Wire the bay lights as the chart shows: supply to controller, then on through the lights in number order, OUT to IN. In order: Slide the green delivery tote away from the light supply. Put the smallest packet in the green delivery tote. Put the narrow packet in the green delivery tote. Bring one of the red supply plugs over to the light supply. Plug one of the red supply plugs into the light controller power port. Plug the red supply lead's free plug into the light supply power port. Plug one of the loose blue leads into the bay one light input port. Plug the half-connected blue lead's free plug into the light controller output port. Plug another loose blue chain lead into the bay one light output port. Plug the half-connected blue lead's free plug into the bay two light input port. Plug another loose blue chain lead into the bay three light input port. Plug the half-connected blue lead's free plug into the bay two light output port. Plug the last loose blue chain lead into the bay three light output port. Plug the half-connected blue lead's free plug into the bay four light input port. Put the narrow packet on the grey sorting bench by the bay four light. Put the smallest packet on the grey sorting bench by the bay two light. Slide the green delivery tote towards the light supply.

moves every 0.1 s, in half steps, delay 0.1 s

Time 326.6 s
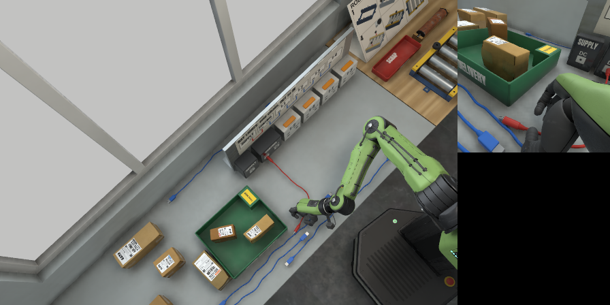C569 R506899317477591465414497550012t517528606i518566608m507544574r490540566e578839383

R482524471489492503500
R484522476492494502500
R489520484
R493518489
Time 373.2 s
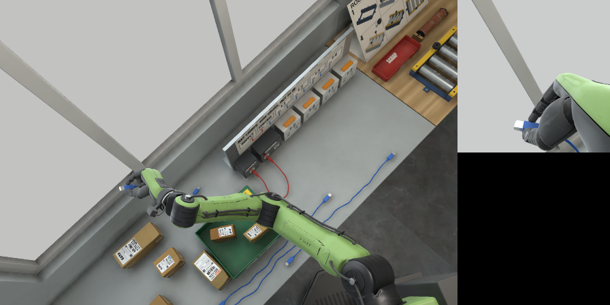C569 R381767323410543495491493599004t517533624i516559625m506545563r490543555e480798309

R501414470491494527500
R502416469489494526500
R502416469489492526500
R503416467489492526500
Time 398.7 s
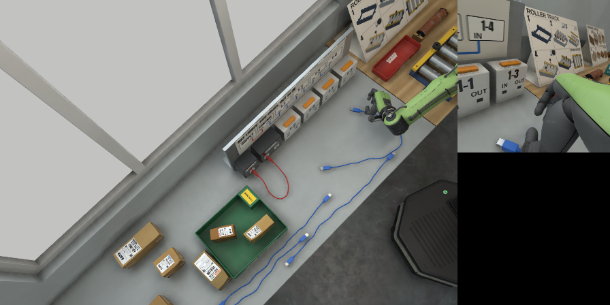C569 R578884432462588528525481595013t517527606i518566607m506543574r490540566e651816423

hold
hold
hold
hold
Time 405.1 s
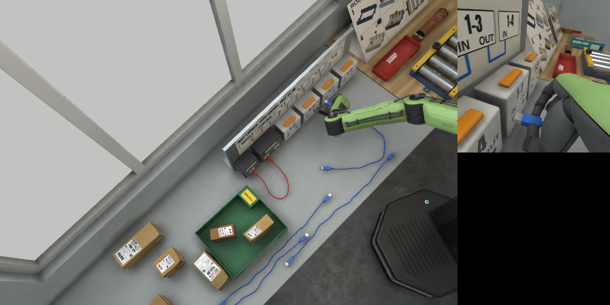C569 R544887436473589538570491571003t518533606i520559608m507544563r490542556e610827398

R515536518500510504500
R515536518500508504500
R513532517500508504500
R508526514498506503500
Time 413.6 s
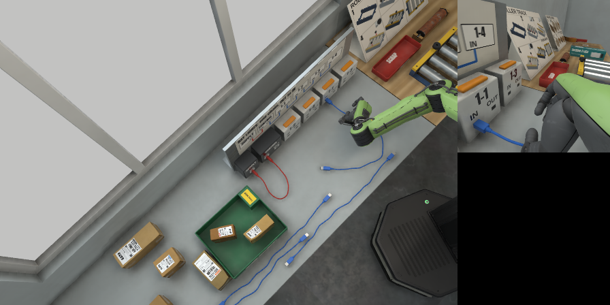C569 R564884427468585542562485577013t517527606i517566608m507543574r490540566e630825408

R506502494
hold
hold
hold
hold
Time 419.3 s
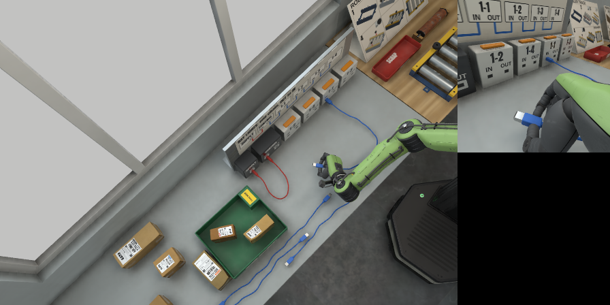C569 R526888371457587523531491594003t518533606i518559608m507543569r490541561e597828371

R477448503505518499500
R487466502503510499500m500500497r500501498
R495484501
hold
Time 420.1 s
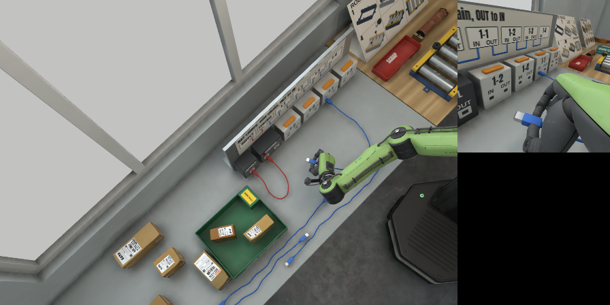C569 R521879372461587530542488590004t518533606i518559608m507544564r490542557e592825367

B523500484
B535499475
R498502496 B546499467
B555498461
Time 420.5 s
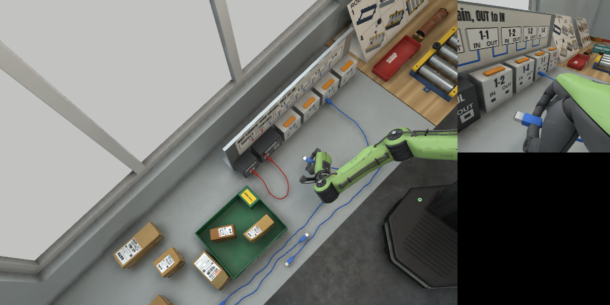C569 R516879373463587533547488587004t518533606i518559608m507544564r490542557e587825364

R500502500500502500500 B562498456
B567497451
B569497449
R499500502 B569497449
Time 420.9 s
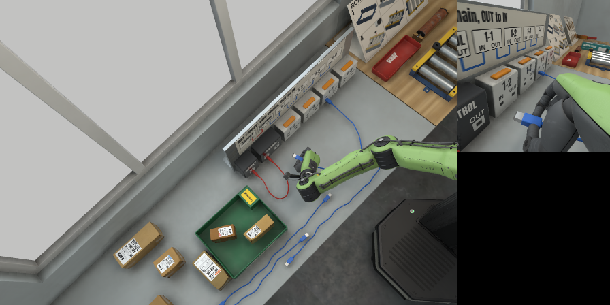C569 R506879377468587538560488579004t518533606i518559608m507544564r490542557e574825359

B566497453
B562497456
B554498461
B545498468
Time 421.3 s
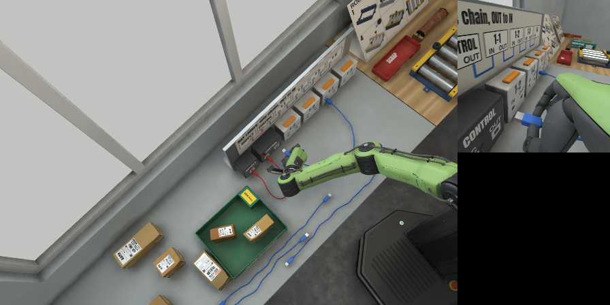C569 R496879382473587542569487571004t518533606i518559608m507544564r490542557e562825355

R503498499 B533499476
R503498499 B521499485
B510500494
hold
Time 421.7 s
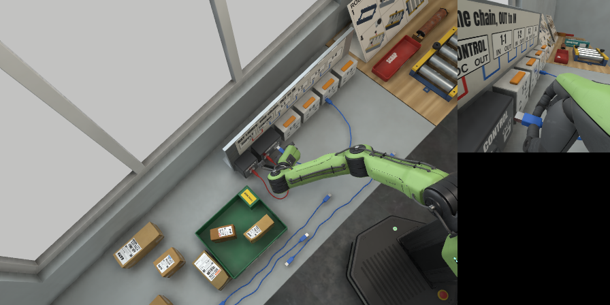C569 R492879384475587543573487568004t518533606i518559608m507544564r490542557e557825354

R503498499
hold
hold
hold
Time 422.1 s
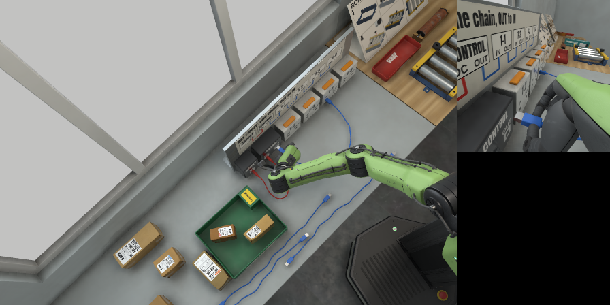C569 R493879384475587543573488568004t518533606i518559608m507544564r490542557e557825353

R500516504498500499500 B500500500
R503534511496502500500
R503546514494502499500
R502546513494500499500
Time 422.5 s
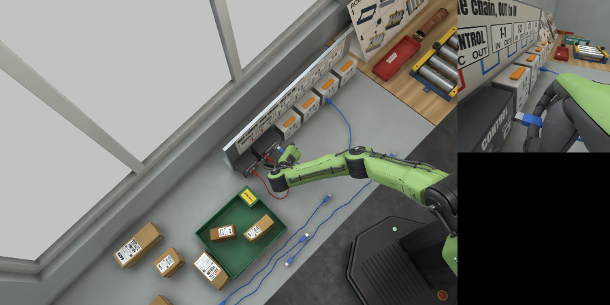C569 R493885386476588541573489567004t518533606i518559608m507544564r490542557e556826352

R500546512494500499500i501495497m500501499r500501499
R502546513493500500500
R502542513495500501500t501504498i501494497
R498534511495500501500t501505498i501493497
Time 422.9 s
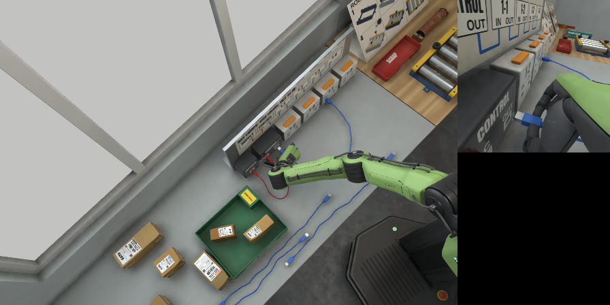C569 R493894388476590537573492568004t518533606i518559608m507545563r490543556e554827348

R497524510495498501500t501506497i502492496
R496514507t500503498i501495497m500500499
R498506503
R500502500
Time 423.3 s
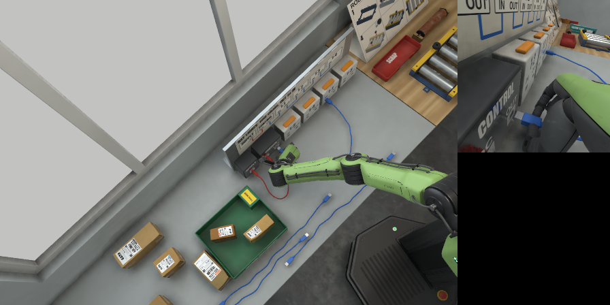C569 R493898390475591534573494568004t518533606i518559608m507545563r490543556e553827347

Rm500500501
hold
hold
R497500501500498500500
R496500502498496499500
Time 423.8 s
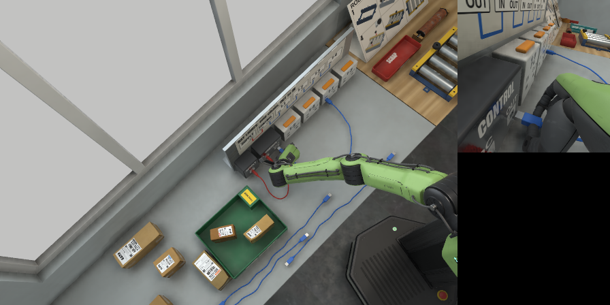C569 R493898390475591534572494569004t518533606i518559608m507545564r490543556e553827347

R495500504
R496498502
R496498502
R497498505
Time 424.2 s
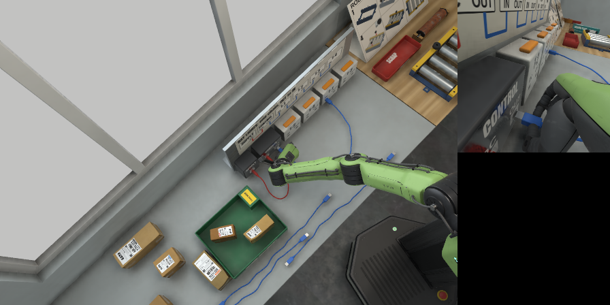C569 R492898390475591533571494570004t518533606i518559608m507545564r490543556e552826347

R497500505498500499500
R495500504
R493500503
R495498504
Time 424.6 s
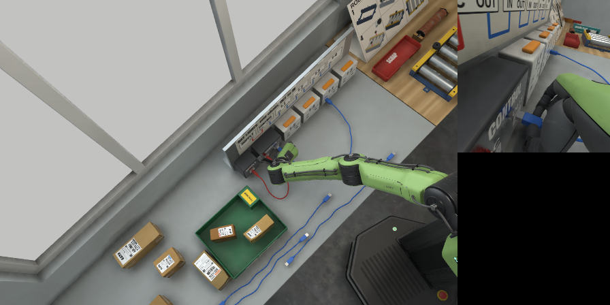C569 R491898391475591532571495570004t518533606i518559608m507545564r490543556e551826346

Rt500504498i501494497
Ri501493497
R496500502t501505497i502492496m500500499
Rt501506497i502491496
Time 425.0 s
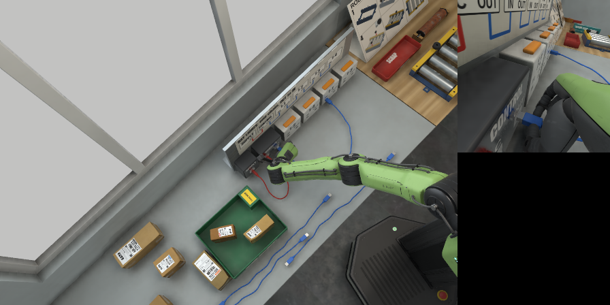C569 R491898391475591532571495570004t518533606i518559608m507545563r490543556e550826346

Rt501507496i502490495
Rt500508496
Rt501510495i502488493
Rt502517491i504482489m500500501
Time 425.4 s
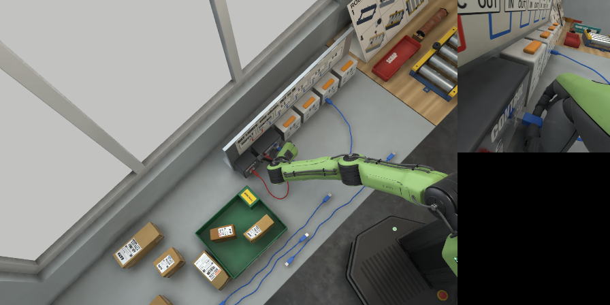C569 R491898392475591532571495570004t518533606i519559608m507545563r490543556e550825346

Rt502519488i504480486
R498500499500500500500t502521488i504479486
R497500501t502519489i504480487m500500499
R496500502t503521487i505479485
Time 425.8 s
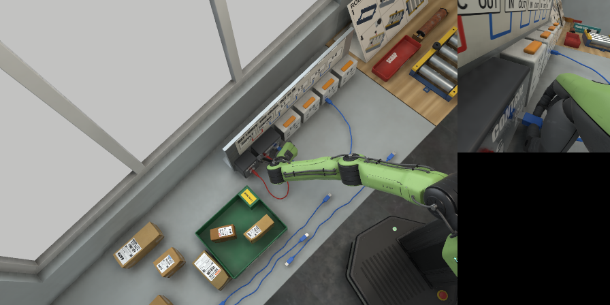C569 R491898392475591532571495570004t518533606i518559609m507545563r490543556e550825346

R492498505499498502500
R491498507
R490498508
R490498508497500501500
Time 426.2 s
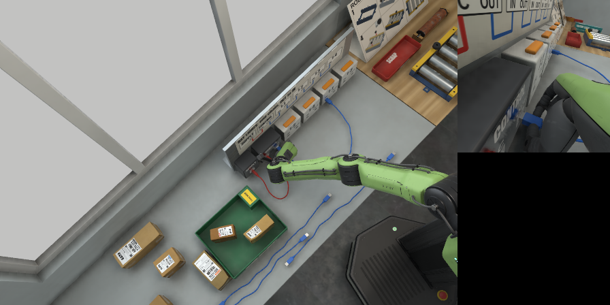C569 R490898392474592531571496570004t518533606i518559608m507545562r490543556e550825346

R488498509
R487498511
R486498512499498502500
R485498514498498503500
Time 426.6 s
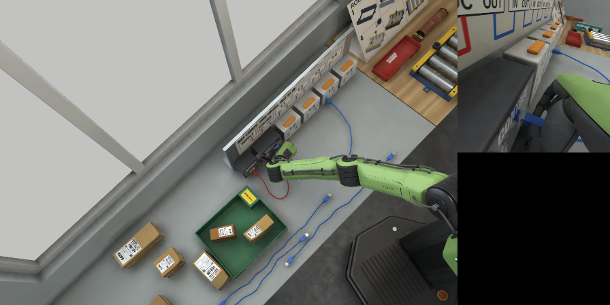C569 R489898393474592530571497570004t517534606i518559609m507545562r490543556e548824345

R486500512
R487498511497498501500
R486498512497498501500
R484498511
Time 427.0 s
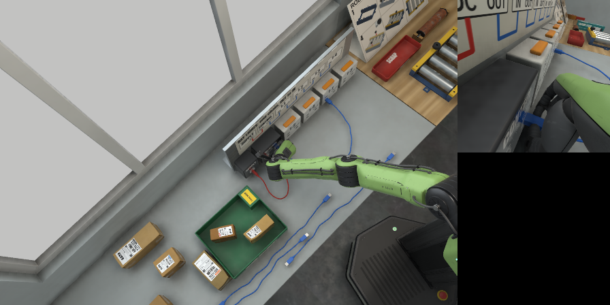C569 R489898393474592529571498571003t516534606i518559609m507545562r490543556e547823345

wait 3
R490498508
hold
hold
R493498508
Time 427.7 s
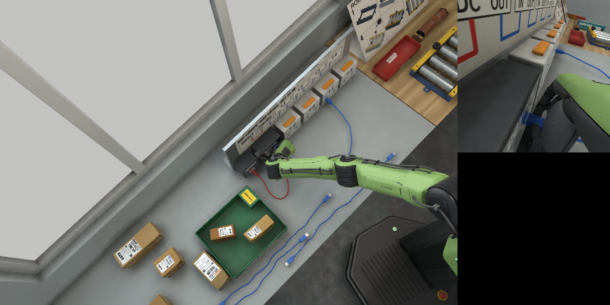C569 R488898394474592529571498571004t516534606i518560609m507545562r490543556e546823345

R495498504502500501500
R499498502
R501500498501500498500
R502500497501500498500
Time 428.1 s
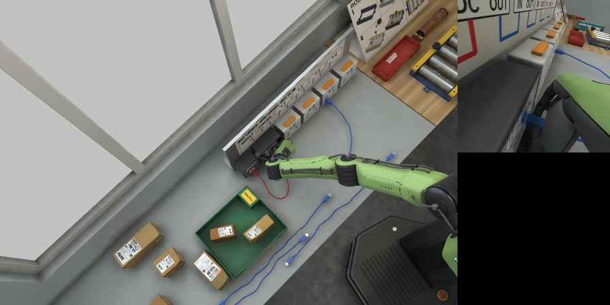C569 R488898394474592530571497570004t516534606i518559609m507545562r490543556e547824345

R505500496
Rt503519489i504480487r500500499
Rt502517490i504481488
Rt502518490
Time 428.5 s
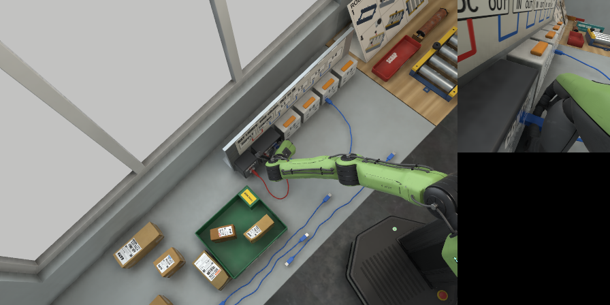C569 R489898394474592530571497570004t517534606i519559609m507545562r490543556e548824346

Rt502520488i504479486
Rt502516491i503483490
Rt501506497i501494497
Rt500499500i500501500
Rt500497500i500502500
Rt500496501i500504500
Rt500496500
Rt500499500i499504500m500500501r500499501
